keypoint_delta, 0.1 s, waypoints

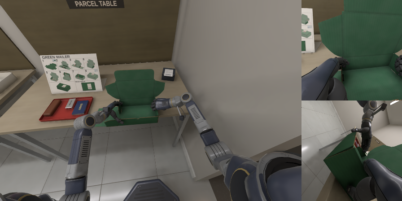R 36 602 477, -35 85 40, -93 -29 -21, 4, tips 14 38 122, 20 57 123, 4 57 123, -13 58 121, -28 62 109. L -183 557 414, 60 77 22, 22 11 -97, 96, tips 16 25 115, 21 -118 117, 5 -118 118, -13 -120 114, -29 -115 94. Base. Head -6 47. Camera 1450, 0 73 68, 100 0 0

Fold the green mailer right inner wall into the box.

R503523499485496495494497495t506535480i500486495m500494498r500497499l501497499 L500505505503496494504500495t498499501i500501501m485499498r520510502l500499499 B501500500
